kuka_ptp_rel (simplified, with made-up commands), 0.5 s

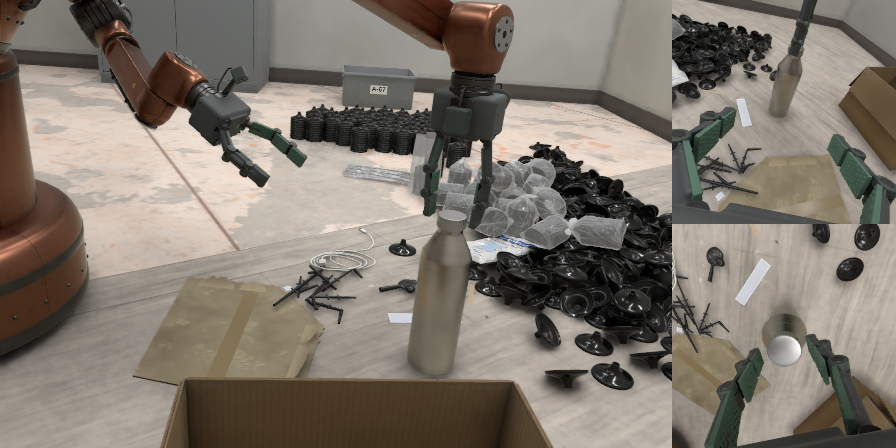R joints 55 65 -41 70 73 -71 -13, 721 -564 294, 0 0 -100, 42 -91 0, 64. L joints 57 10 -84 78 -29 -33 73, 556 -305 299, 47 -73 -50, -84 -54 0, 124. Torso joints 17. Camera 101 -1151 609, 52 76 -39, 84 -54 6

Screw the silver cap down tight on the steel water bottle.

R: PTP_REL {A1 0.05, A2 -0.68, A3 -0.16, A4 -1.08, A5 -0.19, A6 0.44, A7 -0.54}
